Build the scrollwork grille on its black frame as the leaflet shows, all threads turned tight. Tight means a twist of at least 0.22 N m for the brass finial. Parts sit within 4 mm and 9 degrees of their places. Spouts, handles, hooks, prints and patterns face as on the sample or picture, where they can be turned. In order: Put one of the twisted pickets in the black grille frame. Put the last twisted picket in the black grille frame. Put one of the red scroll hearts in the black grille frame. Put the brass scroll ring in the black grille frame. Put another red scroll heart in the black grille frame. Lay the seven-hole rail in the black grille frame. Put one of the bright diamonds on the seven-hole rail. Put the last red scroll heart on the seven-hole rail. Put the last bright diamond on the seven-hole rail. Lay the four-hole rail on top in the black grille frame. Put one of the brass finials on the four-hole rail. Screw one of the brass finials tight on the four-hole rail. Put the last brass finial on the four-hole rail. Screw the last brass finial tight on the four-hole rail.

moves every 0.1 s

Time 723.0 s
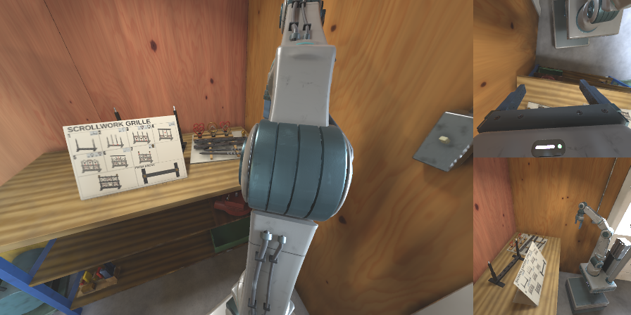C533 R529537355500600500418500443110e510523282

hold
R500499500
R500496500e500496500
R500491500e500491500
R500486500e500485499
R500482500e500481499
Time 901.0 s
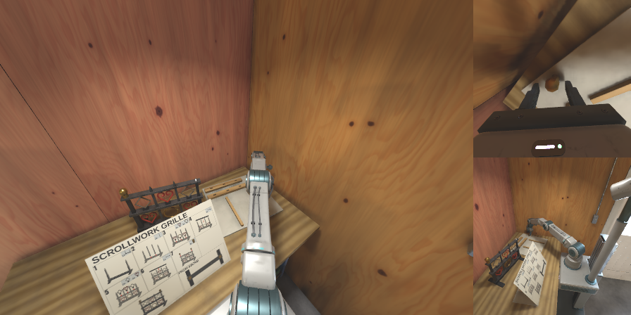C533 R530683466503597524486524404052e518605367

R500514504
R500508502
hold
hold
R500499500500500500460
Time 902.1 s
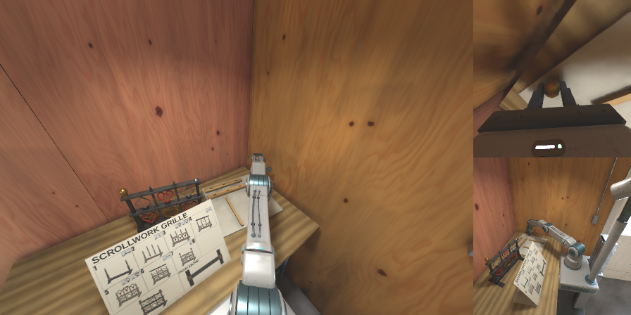C533 R530687467503597524486524404031e518610368

hold
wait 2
R499494500500499500500
R498488499500497500500
R493482496500492500500
R486482490500487500500
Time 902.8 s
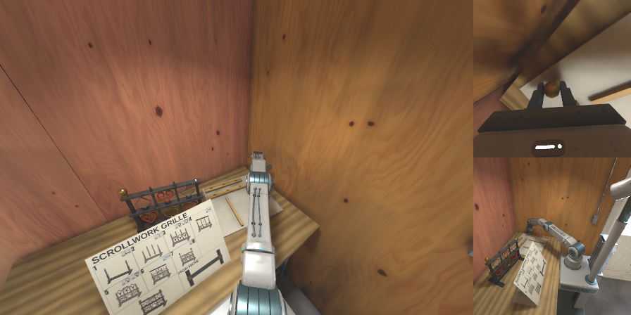C533 R528682466501597524493524403031e518606367

R477480484500482500500
R469478478500480500500e491448488
R464476474500480500500
R461475472500480500500
R462475471500480500500
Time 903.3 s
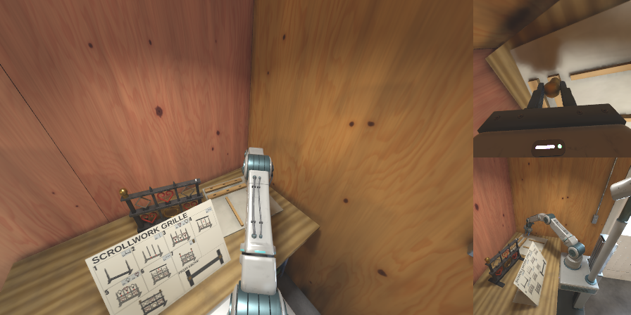C533 R512672454493597523526524407031e514582361

R463474471500480501500
R464474471499480501500
R466474472499480500500
R468474472500480500500
R469473473500480500500
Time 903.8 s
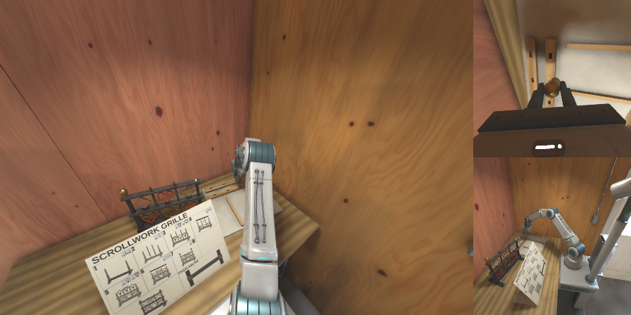C533 R495659440486597520556524421031e513564352

R472473474500480500500
R473473475499480500500
R474473475499480501500
R475473475499480501500
R476473476500480501500
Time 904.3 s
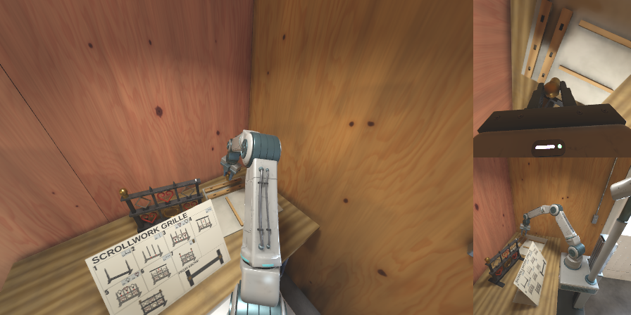C533 R481646428480597513580524445031e512554343

R475472476500480500500
R475471476500480500500
R475472476500480500500
R476472476500481500500
R475471475499480500500
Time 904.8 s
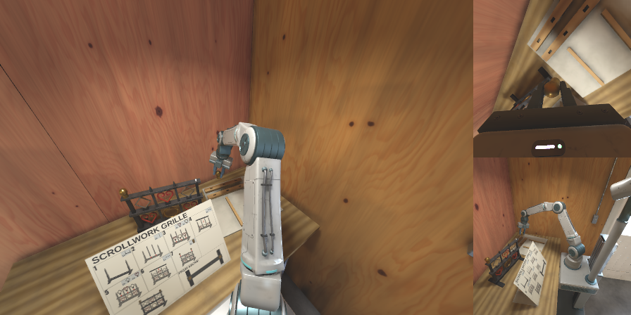C533 R469632416477597506594524475031e511546336

R473471474499480500500
R471472475500480501500
R470474475500480501500
R469475474500480500500
R469479475500480500500e488494492
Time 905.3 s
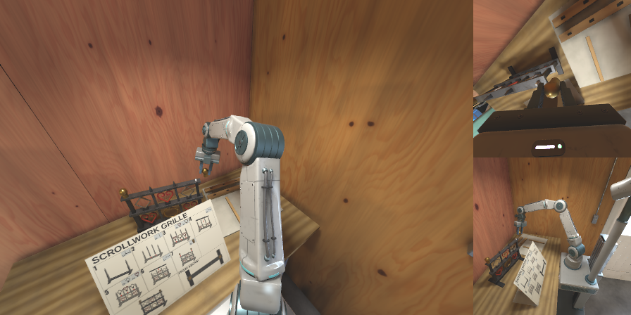C533 R454619403477597497597524509031e509541330

R471484477500480500500
R477492482499481500500
R484499488499484500500
R491504493500488500500
R495506496500493500500
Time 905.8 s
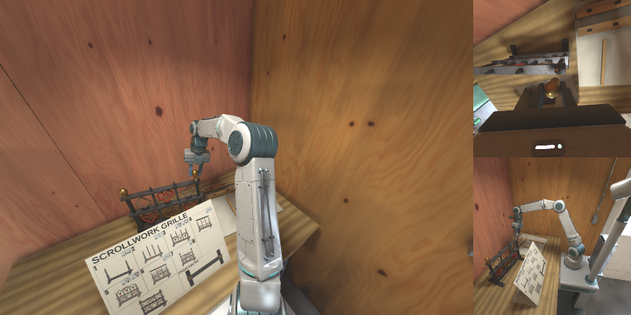C533 R445617396479597490591523535031e505541330

R498504498500497500500e503503504
hold
hold
hold
hold
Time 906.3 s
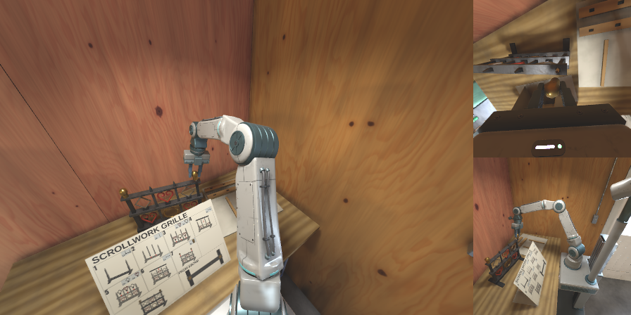C533 R445618396479597490590523536031e506542331

hold
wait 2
R499501504
R498503509501500500500e502507509
R497505512e503510512
R497505511501500500500e503510512
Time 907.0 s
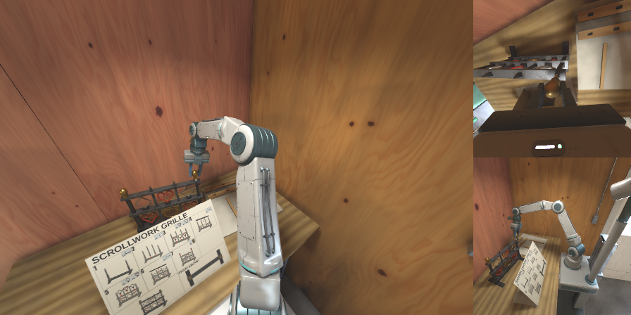C533 R444620399479597491590523536031e506544334

R498504507
R499504502
R500504500
R500505499
R500505500
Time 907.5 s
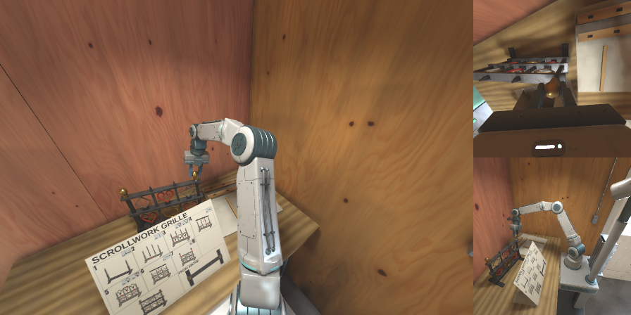C533 R444622400479597491590523536031e506546336

R500505500
R500505499
R500504499e504502503
R500502500
hold
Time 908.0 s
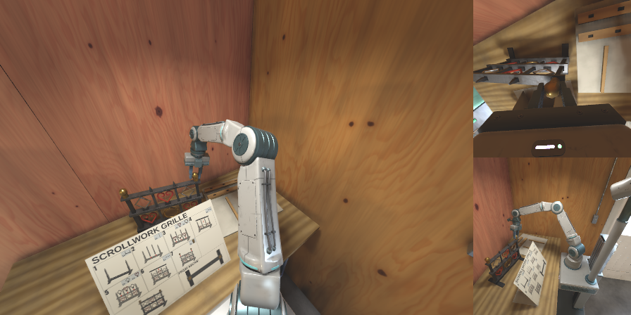C533 R443624401479597491590523536031e507547337

hold
R500502500500499500512
hold
hold
R501499500501499499500
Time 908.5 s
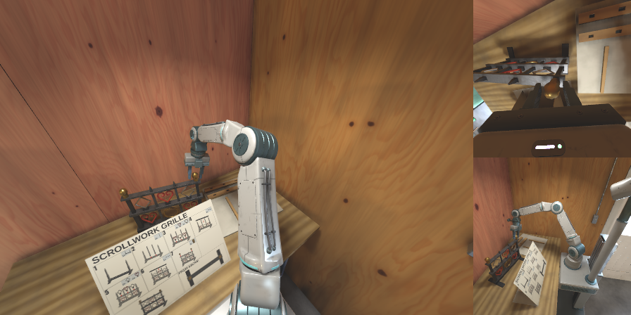C533 R444625401479597491590523537043e507548338

R501499500502497497500
R501500500504494493500
R501501500505492491500
R501500500506490489500
R501500501506490490500
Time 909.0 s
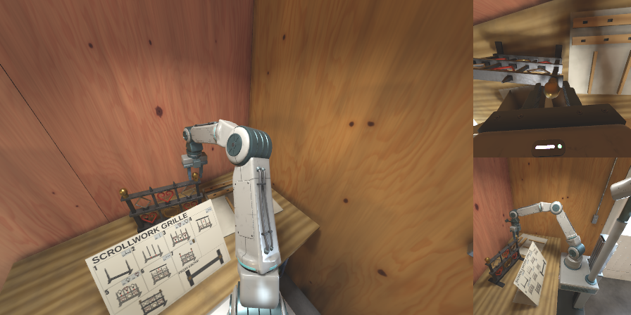C533 R444625401493600497587508549043e503547336

R500500501505492492500
R501501500503495494500
hold
hold
hold
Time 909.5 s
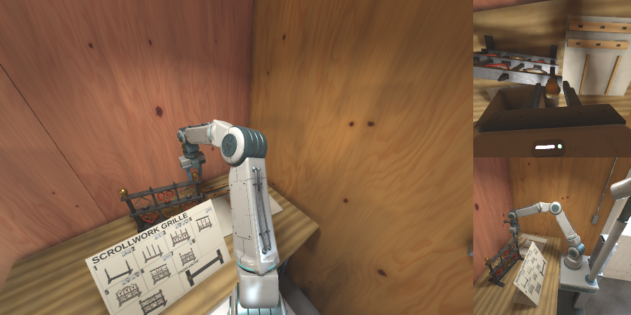C533 R444625401500600500584500555043e500546336

R500500500500500500484
hold
hold
hold
R500500500500504500494
R500500500500523500500
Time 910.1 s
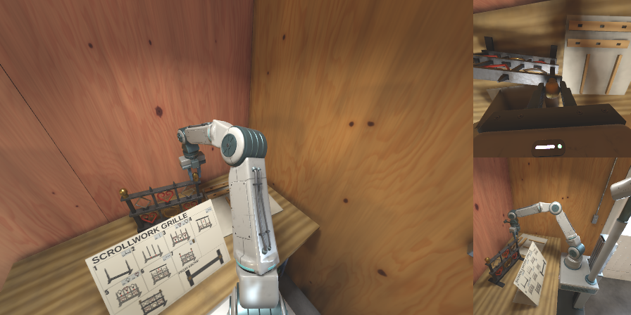C533 R444625401500600500586500551031e500546336

R500500500500543500500
R500500500500556500500
R500500500499558500500
R500500500499559500500
R501500500499559500500
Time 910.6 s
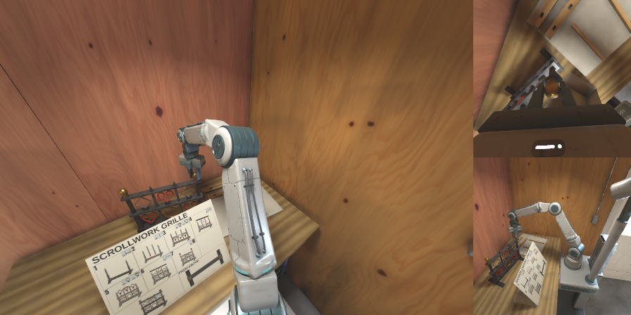C533 R444625401499600500591501460031e495544332

R501500500500559499500
R501500500499559499500
R502500500499559499500
R502500500499559499500
R502500500499559499500
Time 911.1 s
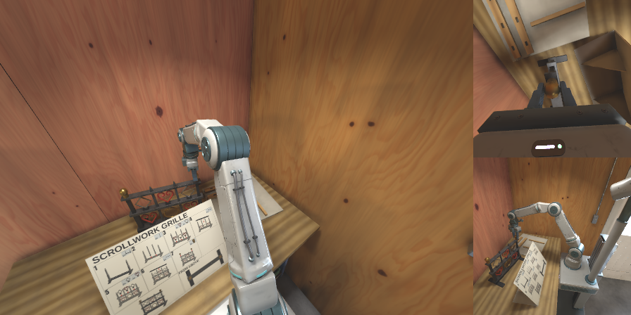C533 R444625401499600501514501401031e489542328

R502500500499559499500
R502500499499559499500
R502500499498559500500
R502500499498558500500
R502500499498558500500
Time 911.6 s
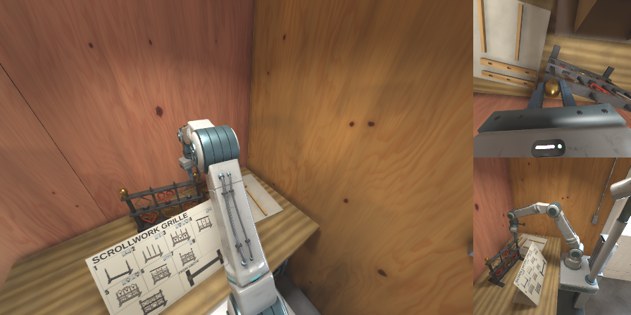C533 R444625401500600501424501436031e483542325

R502500499498559500500
R502499499499559500500
R502499499499559501500
R501499499499559501500
R501499499499559501500
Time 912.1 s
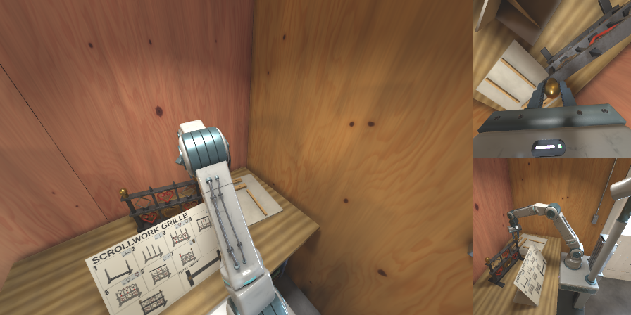C533 R444625401500600500405500531031e478542323

R501499499500559501500
R501499499500559500500
R501499499500559500500
R501499499500558500500
R501499500500558500500
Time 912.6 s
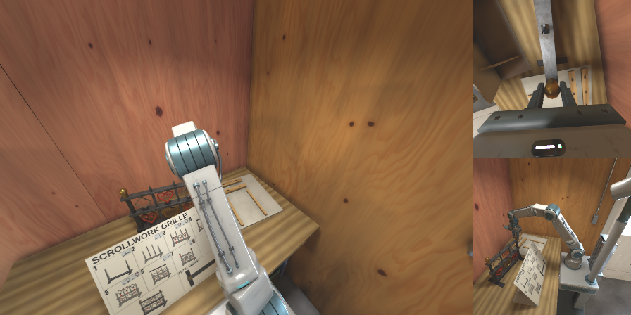C533 R444625401500600500476500597031e472543321

R501499500500559500500
R501499500500559500500
R501499500500559500500
R501499501500559499500
R501499501500559499500
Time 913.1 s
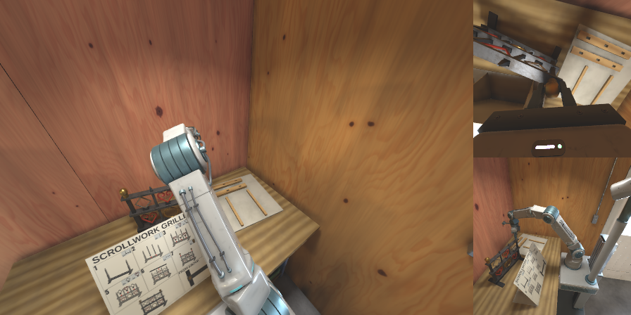C533 R444625401500600500570500571031e465545318

R501498501500555500500
R501498501500536500500
R501498501500515500500
hold
R501498502500500500500
hold
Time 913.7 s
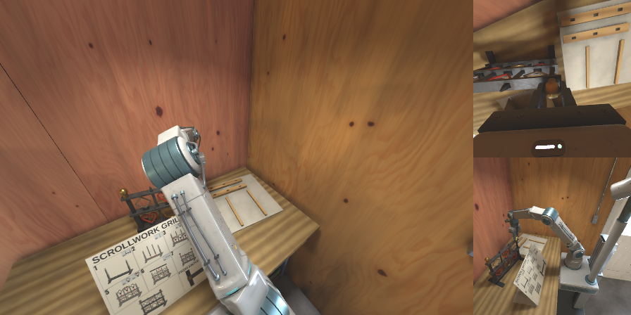C533 R444625401500600500593500536031e462546317

hold
R502498502500499500512
hold
R501500500
hold
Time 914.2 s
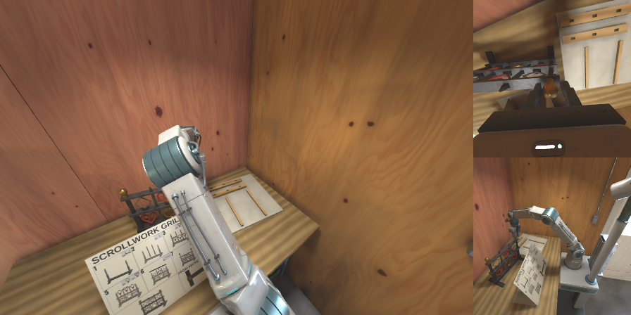C533 R444625401500600500593500536043e462546317

R499501499500488500500
R500500500500466500500
R500500500500449500500
R500499500500442500500
R500500500500441500500
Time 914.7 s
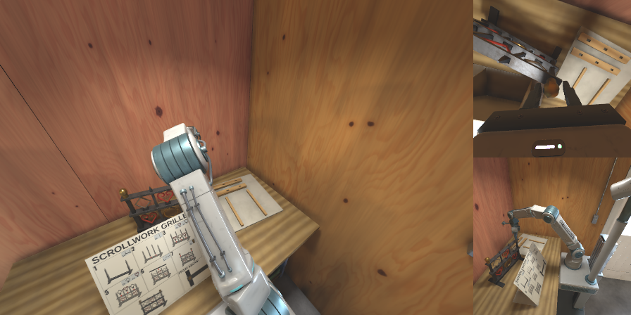C533 R444625401500600500549500587043e466545318

R500500500500441500500
R500500500500441501500
R500500499500441501500
R500500499500442500500
R500500500500442500500
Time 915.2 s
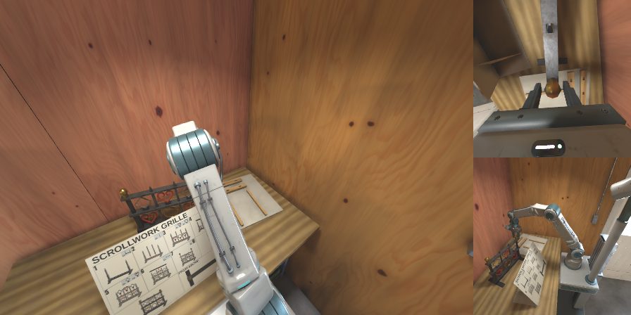C533 R444625401500600500452500588043e472543321

R499499500500441500500
R500500500500441500500
R500500500500441500500
R500500500500441500500
R500500500500441501500
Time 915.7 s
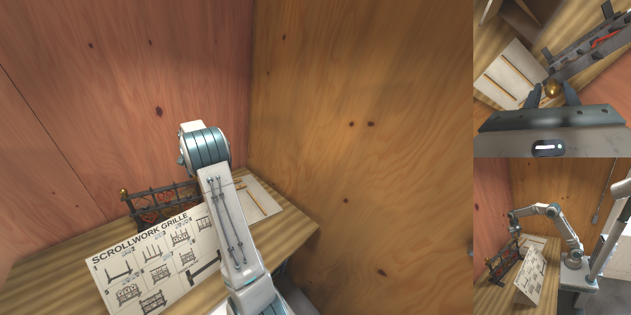C533 R444625401500600500400500505043e478542323

R500500500500441501500
R500500500500442500500
R500500500500442500500
R500500499500441500500
R500500500500441500500
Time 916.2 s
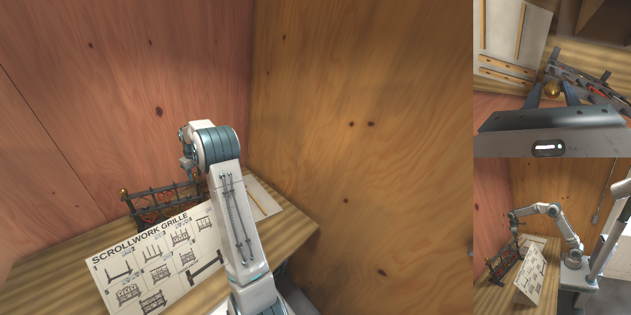C533 R444625401500600500443500418043e484542326

R500500500500441500500
R500500500500441500500
R500500500500441501500
R500500500500442501500
R500500500500442501500
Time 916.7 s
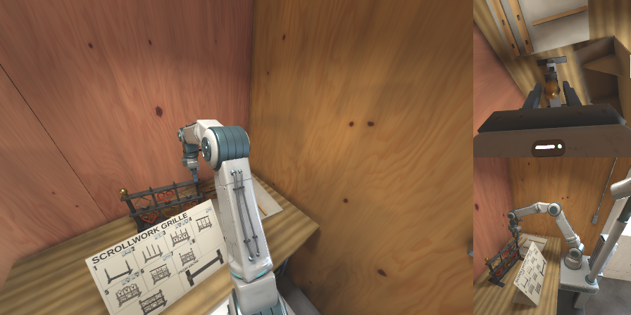C533 R444625401500600500539500408043e489543329

R500500500501441500500
R500500499501441500500
R500500499500441500500
R500500500500441500500
R500500501500441501500
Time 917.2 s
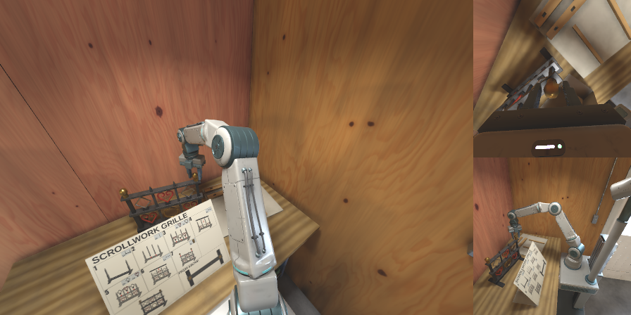C533 R444625401500600500599500485043e495544332

R500500500500441501500
R500499499500442501500
R500500500500454500500
R500500500500475500500
hold
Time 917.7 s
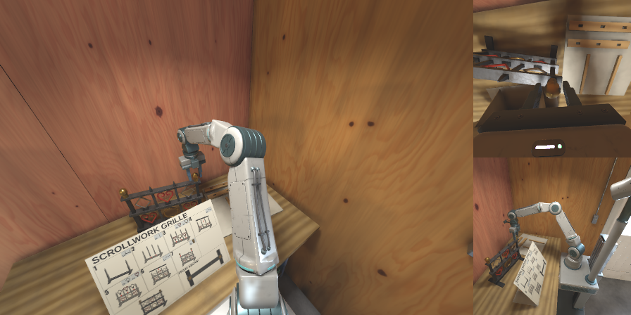C533 R444625401500600500584500555043e499546335

hold
hold
R500500500500500500484
hold
hold
hold
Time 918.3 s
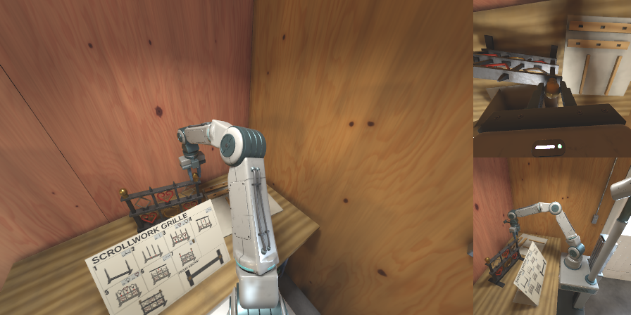C533 R444625401500600500584500555031e499546335

R500500500500504500500
R500500500500523500494
R500500500500544500500
R500500500500556500500
R500500500500558500500
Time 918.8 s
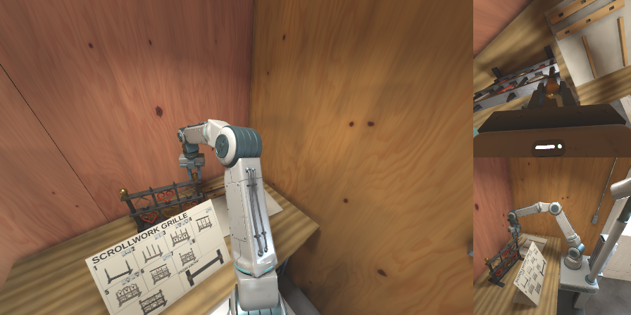C533 R444625401500600500600500499031e497545333

R501500500500559499500
R501500500500559499500
R501500500499559499500
R501500500499559499500
R501500500499559499500
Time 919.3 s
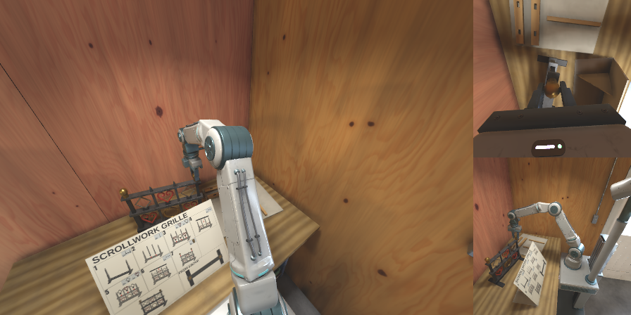C533 R444625401499600501552501414031e491543330

R501500500499558499500
R501500500499558499500
R502500499499559499500
R502500499498559499500
R502500499498559500500
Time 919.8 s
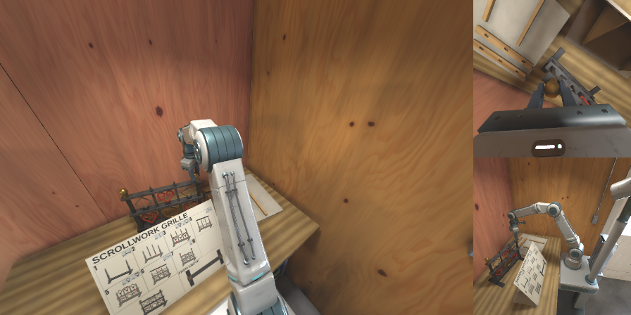C533 R444625401500600502455501411031e485542326

R502500499498559500500
R502500499498559500500
R502500499498559500500e493502498
R501499499498559501500
R501499499499559501500
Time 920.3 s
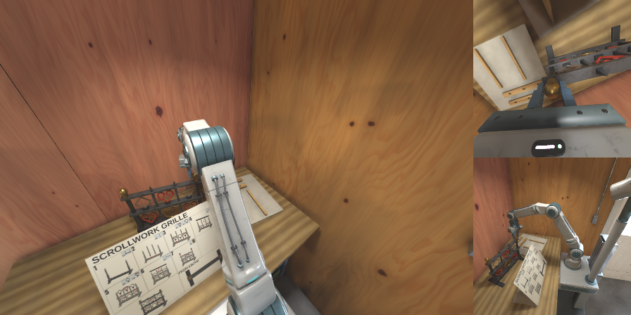C533 R444625401501600501400501491031e480542324

R501499499499559501500
R501499499499559501500
R501499499500559501500
R501499499500558501500
R501499500500558500500
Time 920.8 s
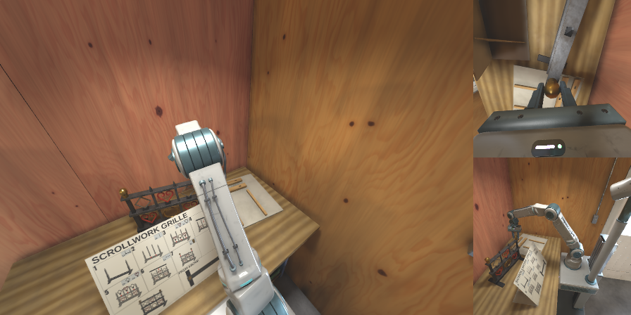C533 R444625401500600500440500580031e475543322

R501499500500559500500
R501499500500559500500
R501499500500559500500
R501499500500559500500
R501499500500559499500
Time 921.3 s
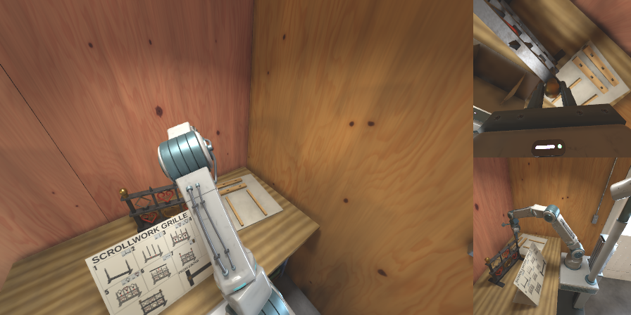C533 R444625401499600500536500593031e469544319

R501499501500559499500
R501499501500559499500
R502498501500555500500
R502498501500536500500
R502498501500515500500
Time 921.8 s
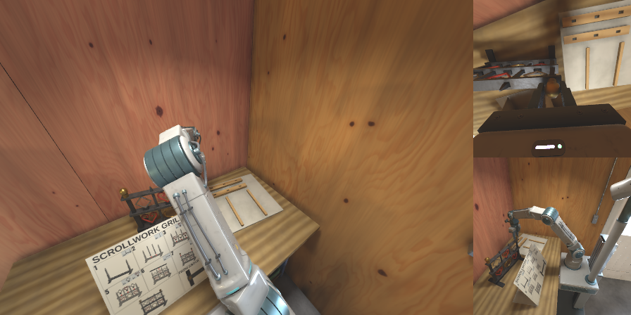C533 R444625401499600500592500538031e463546317

hold
hold
R502498501500500500512
hold
hold
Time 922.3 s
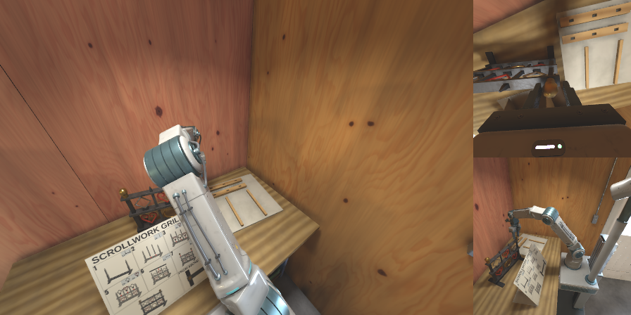C533 R445624401499600500594500535043e462546317

hold
R499501500500495500500
R499500500500477500500
R500500500500456500500
R500500499500444500500
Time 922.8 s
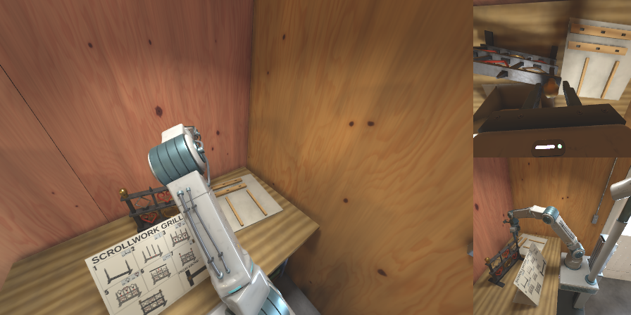C533 R444624401500600500579500561043e464545318

R500500499500441500500
R500500500500441500500
R500500500500441500500
R500500500500442500500
R500500500500442500500
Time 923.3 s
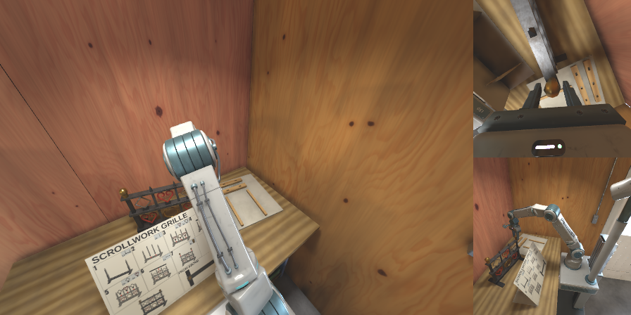C533 R444624401500600500480500598043e471543320

R500500500500441501500
R500500500500441501500
R500500500500441500500
R500500500500441500500
R500500500500441500500
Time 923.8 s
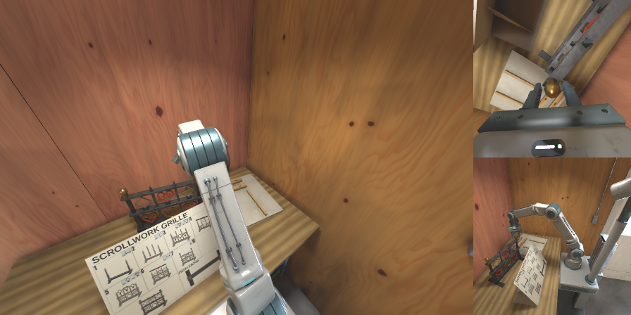C533 R444625401500600500406500535043e477542323

R501500500500442500500
R500500499500442500500
R499500499500441500500
R500500500500441501500
R500500500500441501500
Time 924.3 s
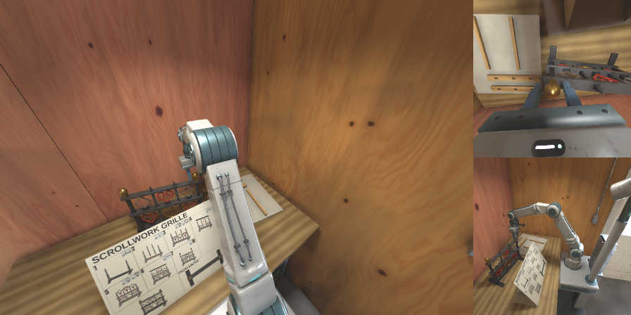C533 R444624401500600500421500439043e482542325

R500500500500441500500
R500500500500441500500
R500500500500441500500
R500500500500441500500
R500500500500442501500
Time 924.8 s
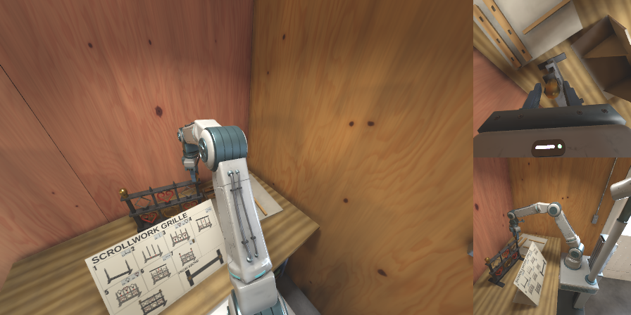C533 R444625401500600500511500401043e487543328

R500500500500442501500
R500500500500441501500
R500500499501441500500
R500500499501441500500
R500500500500441501500
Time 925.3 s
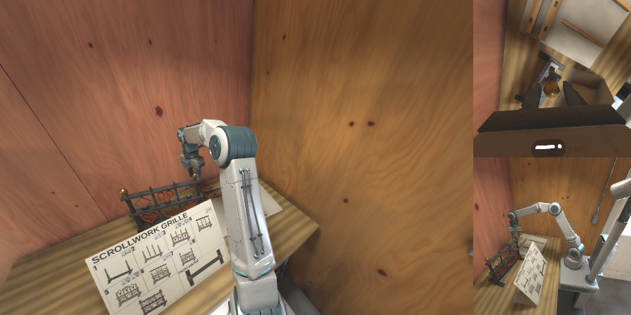C533 R444625401500600500590500456043e493543331

R500500500500441501500
R500500501500442501500
R500499499501442500500
R500499500500445500500
R500500500500463500500
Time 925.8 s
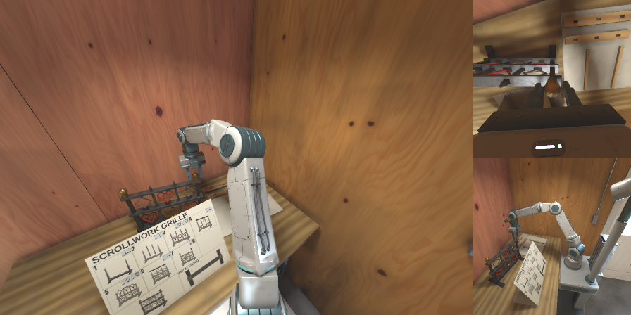C533 R444624401500600500587500550043e499546335

hold
hold
hold
hold
R500500500500500500484
hold
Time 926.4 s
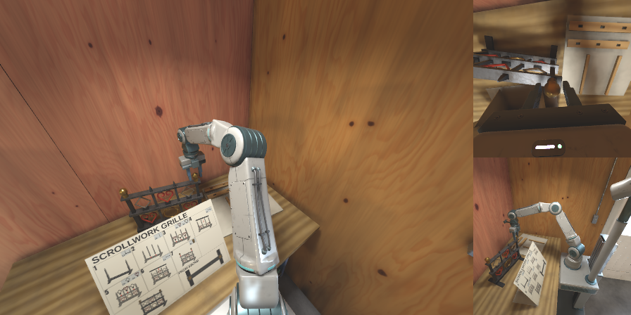C533 R444624401500600500584500554043e500546336

hold
hold
R500500500500504500500
R500500500500522500494
R500500500500543500500
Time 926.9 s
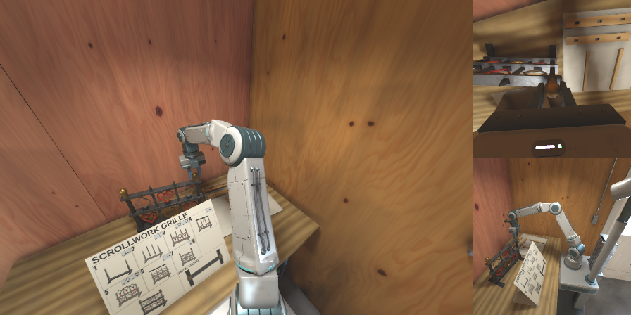C533 R444624401500600500589500545031e499546335

R500500500500556500500
R500500500500559500500
R500500500500559500500
R501500500499559499500
R501500500499559499500
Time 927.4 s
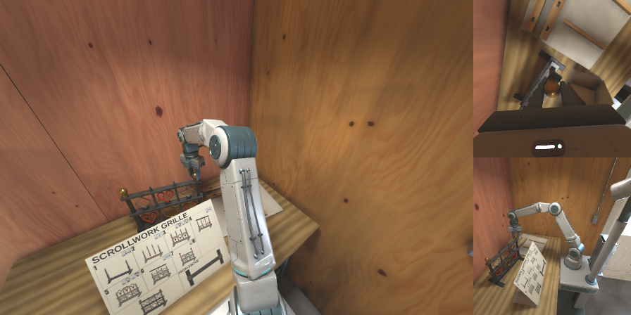C533 R444624401499600501587501450031e493543331

R501500500499559499500
R501500500499559499500
R501500500499559499500
R502500500499559499500
R502500499499558499500
